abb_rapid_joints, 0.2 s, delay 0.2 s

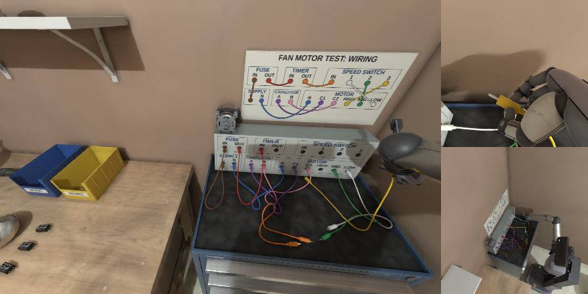R joints 159 46 6 94 84 65 -23, 533 -462 1165, 64 -13 -76, -40 -90 -18, 2, tips 14 29 89, 16 48 91, 5 38 53, -8 36 47. Torso joints 844. Base. Head 6 38. Camera 137 6 1530, 79 8 -61, 10 -100 0
MoveAbsJ [158.5,45.8,5.7,93.5,84.0,65.4,-23.1], vmax, fine, tool0;
g_MoveTo 1.7;
Set_thumb [14.5,28.5,89.5];
Set_index [16.0,47.7,91.2];
Set_middle [5.5,37.9,52.5];
Set_ring [-8.2,35.8,47.2];
Set_torso [844.0];
Set_base [0.0,0.0,0.0];
Set_head [5.7,37.9];

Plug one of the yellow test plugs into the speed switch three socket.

MoveAbsJ [147.6,53.4,13.4,79.1,93.6,53.9,-53.5], vmax, fine, tool0;
g_MoveTo 0.0;
Set_thumb [16.5,40.3,83.3];
Set_index [18.2,35.9,83.8];
Set_middle [5.5,37.1,53.2];
Set_ring [-8.2,35.1,47.9];
Set_base [0.1,0.0,0.0];
Set_head [5.6,37.9];
